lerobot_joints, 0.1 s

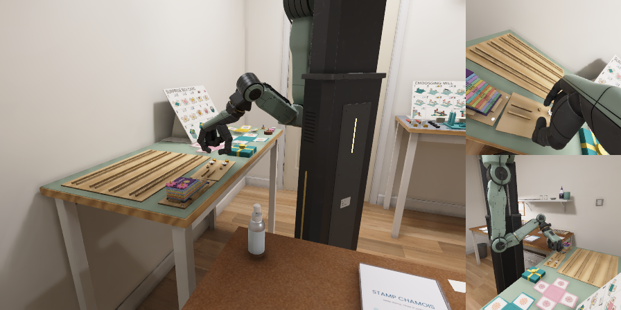R joints -105 -12 130 -36 -103 62, 106 343 68, -1 1 -100, 87 50 0, 17, tips 22 31 129, 23 81 131, 8 52 89, -13 49 80. Torso joints 664. Base. Camera -705 721 342, 84 -46 -30, -49 -87 -1
{"j1.pos": -104.8, "j2.pos": -12.3, "j3.pos": 129.8, "j4.pos": -36.4, "j5.pos": -102.6, "j6.pos": 62.2, "grip.pos": 14, "thumb_x.pos": 22.4, "thumb_y.pos": 31.0, "thumb_z.pos": 128.7, "index_x.pos": 22.8, "index_y.pos": 81.1, "index_z.pos": 130.8, "middle_x.pos": 8.1, "middle_y.pos": 52.4, "middle_z.pos": 89.2, "ring_x.pos": -13.3, "ring_y.pos": 48.7, "ring_z.pos": 79.5, "t1.pos": 664.2, "forward.pos": 0.0, "left.pos": 0.0, "turn_left.pos": 0.0}

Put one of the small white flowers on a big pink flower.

{"j1.pos": -102.7, "j2.pos": -17.2, "j3.pos": 132.4, "j4.pos": -37.4, "j5.pos": -103.3, "j6.pos": 66.1, "grip.pos": 14, "thumb_x.pos": 22.5, "thumb_y.pos": 31.1, "thumb_z.pos": 128.6, "index_x.pos": 22.7, "index_y.pos": 81.1, "index_z.pos": 130.7, "middle_x.pos": 8.1, "middle_y.pos": 52.3, "middle_z.pos": 88.4, "ring_x.pos": -13.2, "ring_y.pos": 48.7, "ring_z.pos": 79.6, "t1.pos": 664.2, "forward.pos": 0.0, "left.pos": 0.0, "turn_left.pos": 0.0}
